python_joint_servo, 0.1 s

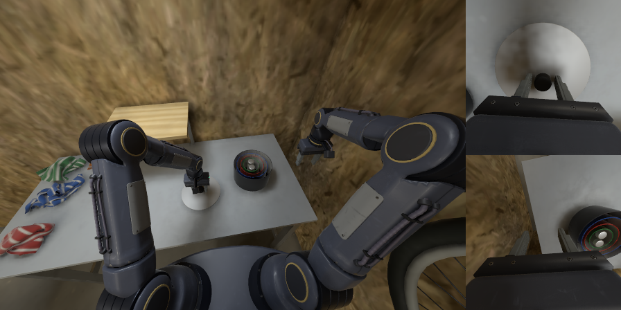R joints -3 19 -20 93 -14 64 -11, 449 -360 212, 0 -1 -100, 0 100 -1, 59. L joints -15 49 -8 103 -25 35 31, 459 122 26, -1 0 -100, 0 100 0, 46. Torso joints 521. Base. Head -5 48. Camera 52 -8 733, 66 -6 -75, -9 -100 0
right.servo_j([-0.044, 0.335, -0.355, 1.624, -0.253, 1.109, -0.187])
right.gripper.move(0.059)
left.servo_j([-0.266, 0.848, -0.135, 1.792, -0.429, 0.615, 0.538])
left.gripper.move(0.046)
torso.move(0.521)
base.move(0.000, 0.000, 0.000)
head.move(-0.088, 0.839)

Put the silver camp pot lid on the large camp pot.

left.servo_j([-0.267, 0.848, -0.135, 1.791, -0.429, 0.617, 0.539])
left.gripper.move(0.006)
